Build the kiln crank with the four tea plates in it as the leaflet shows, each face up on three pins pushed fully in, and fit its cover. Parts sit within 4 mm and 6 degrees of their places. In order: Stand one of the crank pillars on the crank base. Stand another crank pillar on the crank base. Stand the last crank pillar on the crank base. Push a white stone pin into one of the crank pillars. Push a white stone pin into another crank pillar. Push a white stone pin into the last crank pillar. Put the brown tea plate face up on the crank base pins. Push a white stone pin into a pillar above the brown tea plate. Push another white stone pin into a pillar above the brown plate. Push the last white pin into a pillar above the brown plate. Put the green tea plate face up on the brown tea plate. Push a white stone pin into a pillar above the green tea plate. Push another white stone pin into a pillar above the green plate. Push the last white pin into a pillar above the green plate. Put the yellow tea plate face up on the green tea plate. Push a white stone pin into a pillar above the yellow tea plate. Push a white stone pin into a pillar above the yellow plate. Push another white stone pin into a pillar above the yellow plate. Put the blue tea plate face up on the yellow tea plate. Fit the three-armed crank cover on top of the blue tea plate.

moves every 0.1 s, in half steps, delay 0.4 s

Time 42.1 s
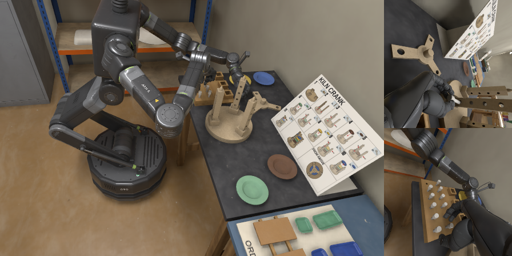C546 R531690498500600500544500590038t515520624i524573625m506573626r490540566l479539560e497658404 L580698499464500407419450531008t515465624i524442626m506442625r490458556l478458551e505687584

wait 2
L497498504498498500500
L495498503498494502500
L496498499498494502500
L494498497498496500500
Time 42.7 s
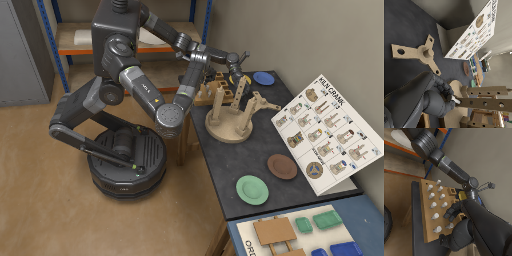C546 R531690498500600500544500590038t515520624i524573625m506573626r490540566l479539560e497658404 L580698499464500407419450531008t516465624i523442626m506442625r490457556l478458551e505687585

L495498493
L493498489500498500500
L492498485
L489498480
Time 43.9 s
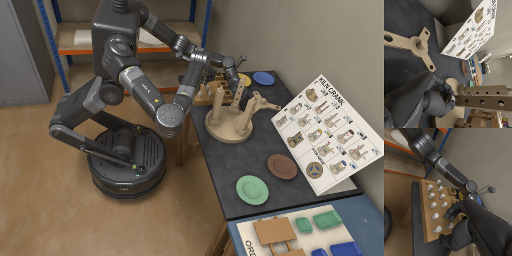C546 R531690498500600500544500590038t515520624i524573625m506573626r490540566l479539560e497658404 L577699490468499405418450528008t516465624i523442626m506442625r490457556l478458551e504690583

hold
L496496499
hold
L496498499
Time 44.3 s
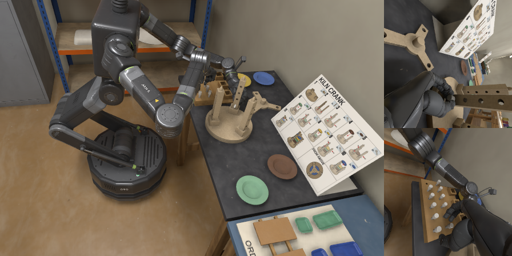C546 R531690498500600500544500590038t515520624i524573626m506573626r490540566l479539560e497658404 L576699488468499405418450528008t516465624i523442626m506442625r490457556l478458551e504690582

L496498497
hold
Lt500492498
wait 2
R498506502t500505500i500494500m500495500
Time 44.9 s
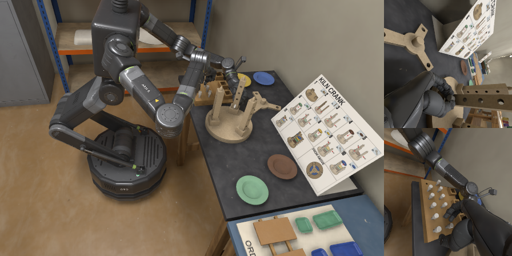C546 R531690498500600500544500590038t515520624i524573626m506573626r490540566l479539560e497658404 L576699487468499405418450528008t516465624i523442626m506442625r490457556l478458551e504690582

R498514502
R500524502t500505500i500494500m500495500
R500530502t500504500i500496500m500495500
R498530502t500504500
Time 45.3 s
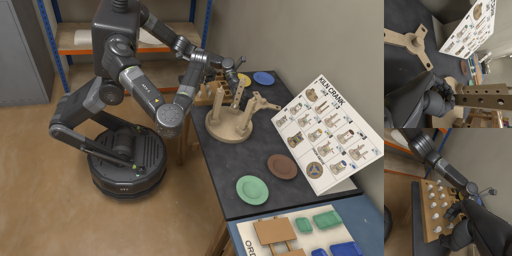C546 R531690498500600500544500590038t515520624i524573626m506573626r490540566l479539560e497658404 L576699487468499405418450528008t515465624i523442626m506442625r490457556l478458551e504690582

R498526500t500502499i499498499m500498499
R500516500t500507499i499496499m500496499r500501498l500500498
R498510502t499500500i500499500m500499500r500501500l500499500
Rt500504500i500498500m500498500r500500499l500500499
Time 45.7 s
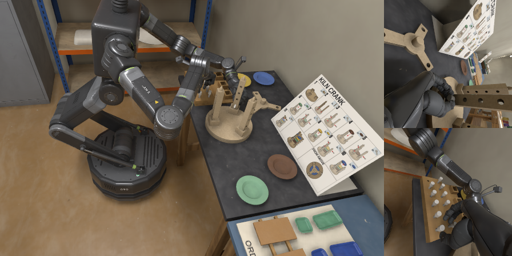C546 R532696498500600500544500590025t515526624i524566626m506566626r490540566l479539560e496661404 L576699487468499405418450528008t515465624i523442626m506442625r490457556l478458551e504690582

Rt500498501i500502501m500502501r500499501l501500501
hold
Ri500502500r500500501
Rt500503500i500496500m500497500 Lt501494499i500504499
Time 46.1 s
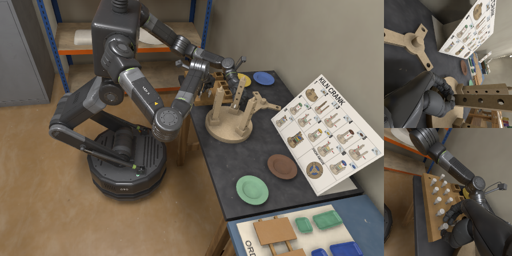C546 R532700498500600500544500590018t515530624i524563625m506563625r490541565l478539559e495663404 L576699487468499405418450528008t515465624i523442626m506442625r490457556l478458551e504690582

Rt500506500i500494500m500494500 Lt500498500i500501500m500501500
R498500502 L496498497t500501500i500499500m500499500
Rt500505500i500494500m500494500 Lt500501500i499499500m500498500
Rt499500500i500494500 Lt500502500i499498500m500498500
Rt500504499i500498499m500498499 Lt500502500i500497500m500497500
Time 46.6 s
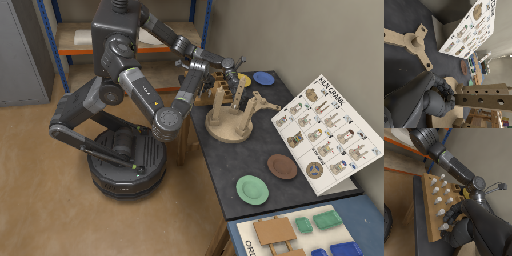C546 R532700498500600500544500590017t515531625i524562626m506563626r490540566l479539560e495663404 L576699487468499405418450528008t515466625i524442626m506442625r490457556l478458551e504690582

Rt501510496i499498498m500497497r500500497l500500498 Lt500505500i500494500m500495500r500501501l500501501
Rt501512496 Lt500503500r500500503l500500503
Ri499496499m500495498r500500497l501500497 L496498501i500497500r500501504l501502505
R498490502t500508498i499494499r500500497 L497498506i500500499r500503504l501501503
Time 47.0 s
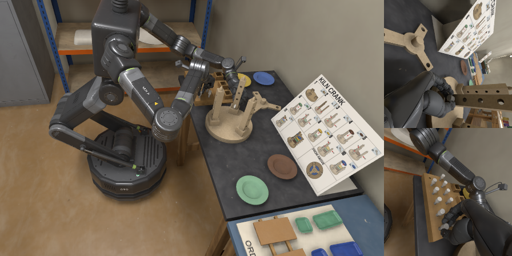C546 R532700498500600500544500590010t515533625i524557626m506558626r490540566l479539560e495663404 L576699487468499405418450528013t515468625i523440626m506440626r490457556l478458551e504690582

R498478502i499494498m500494498r500500497l501500498 L500498512r500503504l501502504
R498454502r500500497l500500498 L506496527r500502504
R498432502 L510490542502500498500r500500502
R498404502t501510497i499496499r500500497l500500498e520456505 L509480562509504491500r500500502l500500502
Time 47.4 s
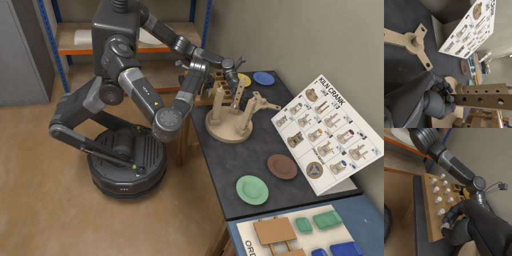C546 R532700498500600500544500590008t516536624i524558626m506559626r490540563l479539557e495663404 L576699487468499405418450528021t515471625i523435626m506436625r490458560l478460555e504690582

R498382502e525444510 L506468582518508484500
R497378504r500501498l500501498e526446514 L500460601532512476500r500500502
R497390504e524452516 L492454612541516467500r500499501
R498418502 L485456621548520462500r500499501
